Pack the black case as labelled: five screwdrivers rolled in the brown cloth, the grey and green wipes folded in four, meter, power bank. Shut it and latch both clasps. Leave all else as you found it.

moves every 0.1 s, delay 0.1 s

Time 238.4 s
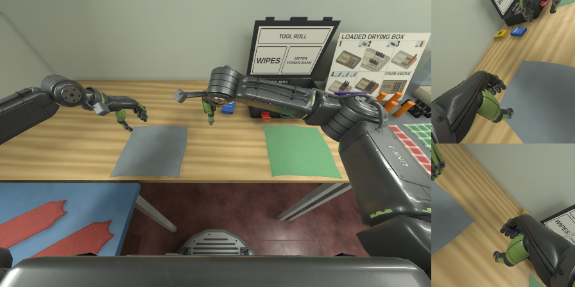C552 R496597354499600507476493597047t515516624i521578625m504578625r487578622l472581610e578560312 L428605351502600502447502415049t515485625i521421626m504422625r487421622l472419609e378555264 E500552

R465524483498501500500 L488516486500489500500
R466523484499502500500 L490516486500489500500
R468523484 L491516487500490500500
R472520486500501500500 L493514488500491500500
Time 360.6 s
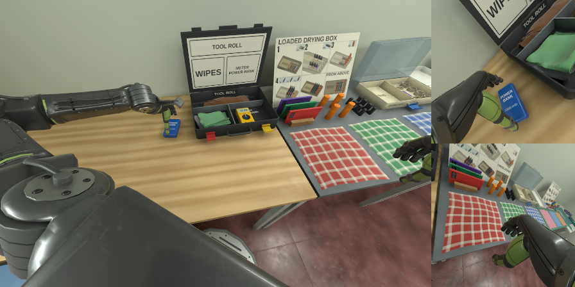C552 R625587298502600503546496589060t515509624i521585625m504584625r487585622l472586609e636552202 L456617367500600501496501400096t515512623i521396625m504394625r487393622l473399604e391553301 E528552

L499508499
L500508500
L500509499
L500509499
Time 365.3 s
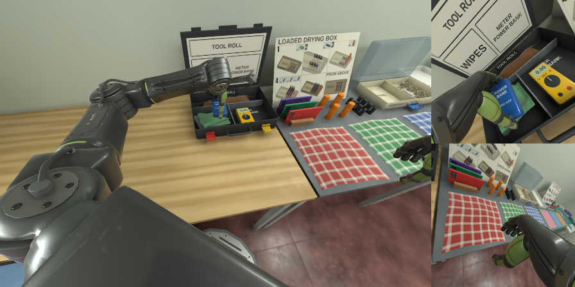C552 R625587298502600503546496589060t515509624i521585625m504584625r487585622l472586609e635552202 L510603376499600501509501400096t514509624i521395624m504397626r487397622l472400605e438566334 E528552

L537498506500498499500
L538498506501497499500
L538498506501497500500
L537497506500498500500
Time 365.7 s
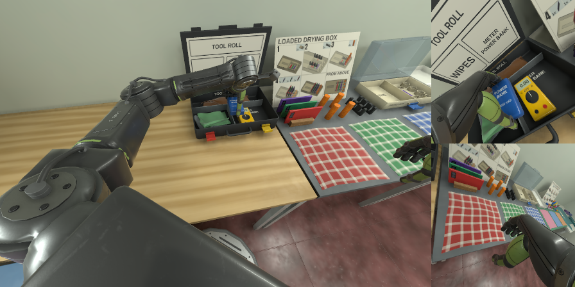C552 R625587298502600503546497589060t515509624i521585625m504584625r487585622l472586609e635552202 L527603380500600501513501401096t514509624i521395624m504397626r487397622l472400605e456567337 E528552

L537497506500498499500t501474503
L537498506501497499500
L536499506501497500500
L534501506e541492489
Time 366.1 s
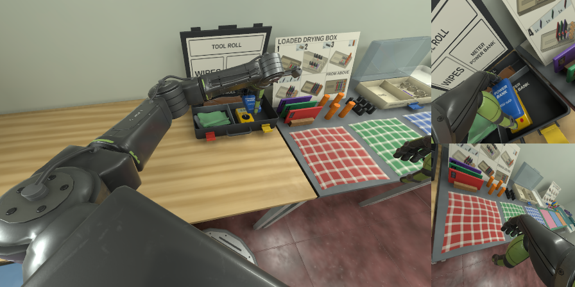C552 R625587298502600503546496589060t515509624i521585625m504584625r487585622l472586609e635552201 L544603383500600501517501401096t515509624i521395624m504397626r487397622l472400605e475565336 E528552

L526507505501499499500e532496490
L517512503501499499500e523502491
L508514502e514504494
L503511500
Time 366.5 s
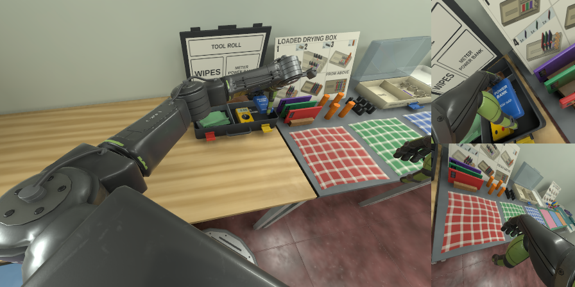C552 R624587298502600503546497589060t515509624i521585625m504584625r487585622l472586609e635552202 L556606385500600501519501402096t515509624i521395624m504397626r487397622l472400605e489564331 E528552

L500505499
L499501499
hold
hold
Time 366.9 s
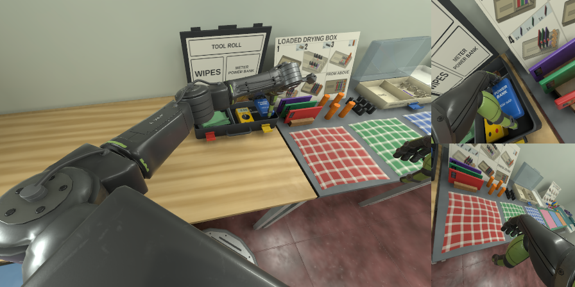C552 R624587298502600503546496589060t515509624i521585625m504584625r487585622l472586609e635552202 L558610386500600502519502402096t515509624i521395625m504397626r487397622l472400605e491565331 E528552

hold
hold
L497498500
hold
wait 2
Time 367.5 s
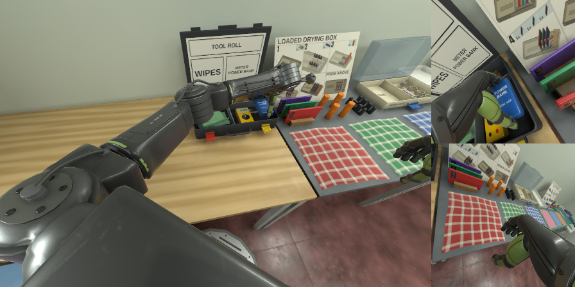C552 R624587298502600503546496589060t515509624i521585625m504584625r487585622l472586609e635552202 L557610386500600502519502402096t515509624i521395625m504397626r487397622l472400605e490565331 E528552

L497504500
L495510500
L495513501t499475503r500506501
L497513501
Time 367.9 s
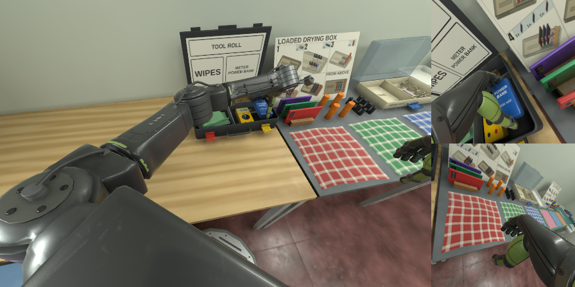C552 R624587298502600503546496589060t515509624i521585625m504584625r487585622l472586609e635552202 L556613386500600501519501402096t515509624i521395625m504397626r487397622l472400605e489567331 E528552

L498513500
L499513499
L499511499
L498510499
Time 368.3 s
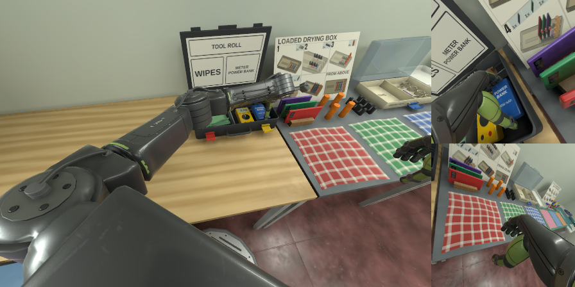C552 R624587298502600503546496589060t515509624i521585625m504584625r487585622l472586609e635552202 L556619386500600501519502402096t515510623i521396625m504397626r487397622l472400605e489570330 E528552

hold
hold
L499500500t500481503i500513503m500504500r500505501
Lt500494501i500504501m500501500r500502500
L498499499499500500500t500501500i500499500m500499500r500499500l500499500
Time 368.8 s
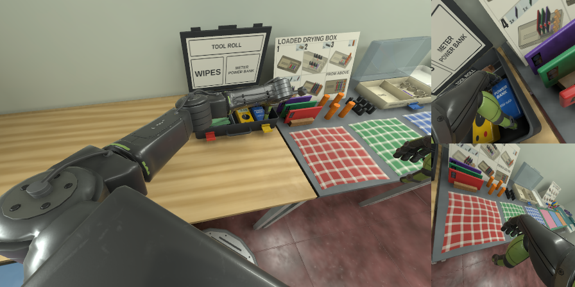C552 R624587298502600503546496589060t515509624i521585625m504584625r487585622l472586609e635552202 L556622386500600502519502402096t515510623i521396625m504397626r487398622l472400604e489571330 E528552

Lt500503499i500497499m500498500r500497500l500498499
Li500497499m500499500l500497498
Ll500498499
Lt500501500l500498499
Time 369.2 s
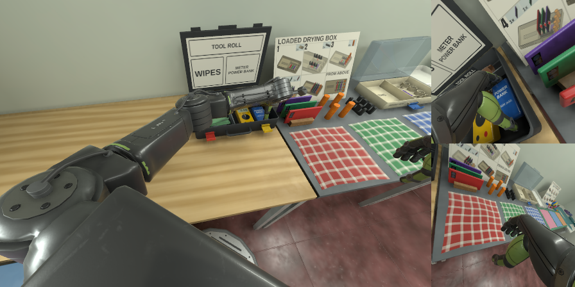C552 R624587298502600503546496589060t515509624i521585625m504584625r487585622l472586609e635552202 L556622386500600501519501402096t515513622i521393624m504396626r487395622l472398604e489571330 E528552

hold
hold
hold
L499499500
L499497500
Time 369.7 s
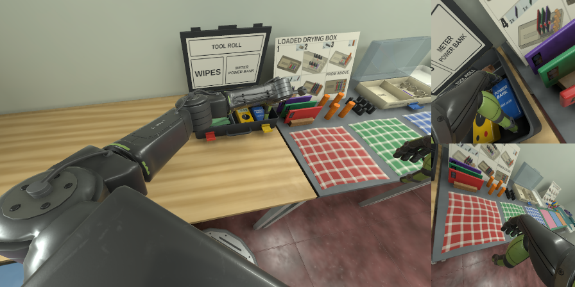C552 R624587298502600503546496589060t515509624i521585625m504584625r487585622l472586609e635552202 L556622386500600501519501402096t515514622i521392623m504396626r487394622l472397603e489571330 E528552

L499495499
L499491499
L499487500
L499482500i500499500m500499500r500499500l500499500
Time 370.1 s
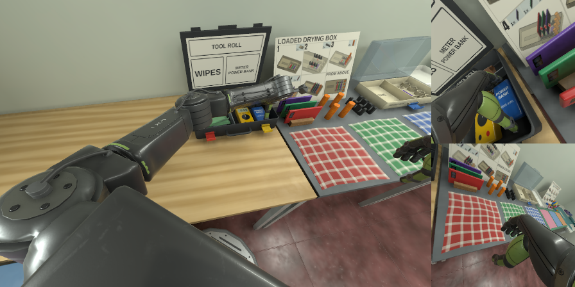C552 R624587298502600503546497589060t515509624i521585625m504584625r487585622l472586609e635552202 L556619386500600501519501402096t515514622i521393624m504396626r487395622l472397603e489570330 E528552

L498478499t500497501i500502501
L499473499m500499499
L498469499t500494502i500506502m500504499r500504500l500502501e499483503
L495466496502500497500l500502501e490485507
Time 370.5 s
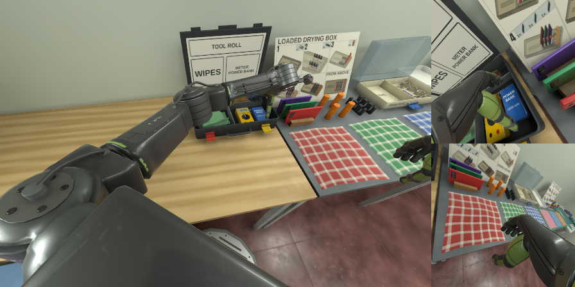C552 R624587298502600503546496589060t515509624i521585625m504584625r487585622l472586609e635552202 L556609386500600501519501402096t515512623i521394624m504395625r487394622l472398603e489567331 E528552

L490465492504500495500t500491501i500507501m500505500r500510500l500505502e478491509
L484467488506500493500t500495500i500505500m500506500r500504500l500504502e471494511
L480470486507500491500t500496500i500504500r500504500e465499510
L485481490505500494500t500497500i500504500m500505501r500503500
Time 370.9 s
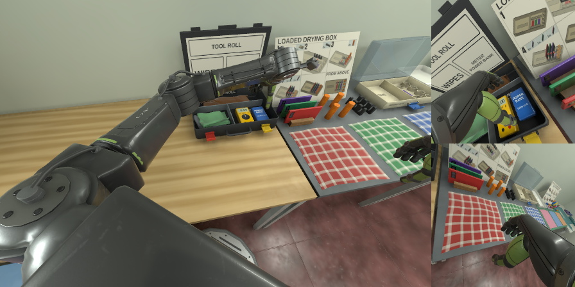C552 R624587298502600503546497589060t515509624i521585625m504584625r487585622l472586609e635552202 L552595383508599509519507402086t515503624i521403626m504402625r487402622l473405607e480562335 E528552

Lt500494501m500502500
Lt500498500m500502500
Lt500492501i500503501m500503500
Lt500502500i500499500m500501500
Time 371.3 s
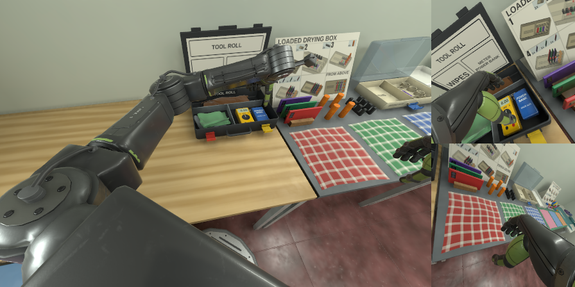C552 R625587298502600503546497589060t515509624i521585625m504584625r487585622l472586609e635552202 L550592381512599512519509402079t515499625i521406626m504406625r487405622l473404607e474562336 E528552

Lt500502499i500499499
L487496500501500497500t500502500i500498500m500501500r500503500l500502501
L469492502503500492500t500491500i500503500m500503500
L455489504504500488500t500496500i500505500m500504500r500504500l500504502
